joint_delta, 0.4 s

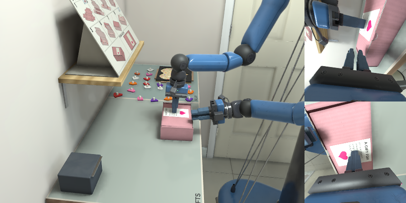R joints -23 18 78 -1 -94 114, 521 -30 80, 5 0 -100, 100 -2 5, 0. L joints -52 -16 87 88 53 16, 438 48 100, 98 4 -17, -17 1 -99, 14. Torso joints 771. Base. Camera 556 1086 704, 5 -88 -47, -100 -6 1

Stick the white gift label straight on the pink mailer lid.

R487466566499468512500 L504492513508501493500 B500500500
